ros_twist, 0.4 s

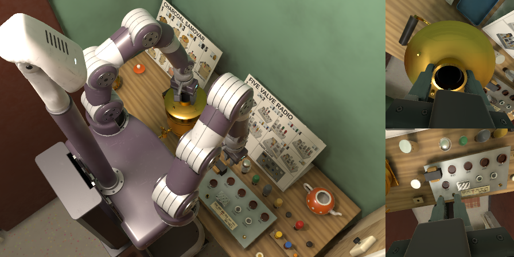R 329 -142 280, -1 0 -100, 0 -100 0, 18. L 368 173 270, 1 0 -100, 44 -90 0, 58. Base. Camera -80 -465 1483, 28 37 -88, 78 -62 -2

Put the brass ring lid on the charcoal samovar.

right_twist: {linear: {x: 0.000, y: 0.000, z: 0.000}, angular: {x: 0.00, y: 0.00, z: 0.00}}
right_gripper: {position: 0.018}
left_twist: {linear: {x: -0.001, y: 0.001, z: -0.026}, angular: {x: 0.00, y: 0.00, z: 0.00}}
left_gripper: {position: 0.048}
cmd_vel: {linear: {x: 0.000, y: 0.000}, angular: {z: 0.000}}
